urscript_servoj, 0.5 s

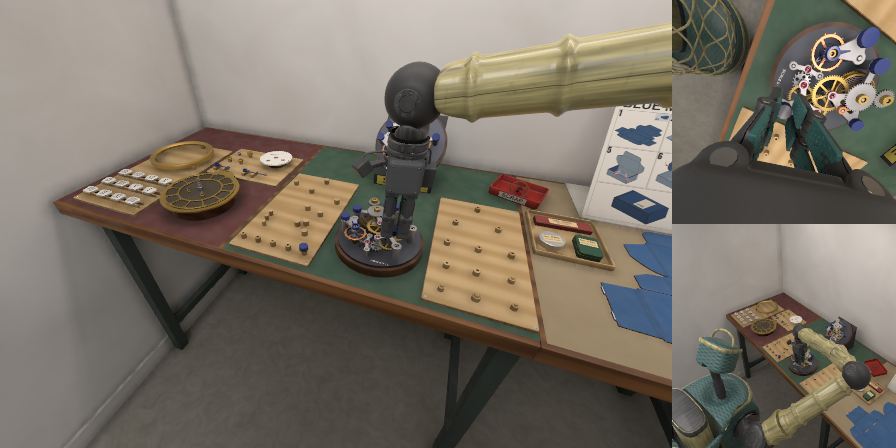R joints 131 31 66 116 -58 -76 -17, 594 -20 107, 0 0 -100, 100 0 0, 16. Torso joints 460. Base. Camera 135 14 454, 78 14 -61, 17 -99 0
servoj([2.2906, 0.5412, 1.1542, 2.0168, -1.0114, -1.3297, -0.2950])
rq_move(218)
set_torso([0.460])
set_base([0.000, 0.000, 0.0000])

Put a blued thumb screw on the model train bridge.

servoj([2.2845, 0.5536, 1.1441, 2.0333, -1.0301, -1.3262, -0.3041])
rq_move(231)
set_base([0.000, 0.000, -0.0006])
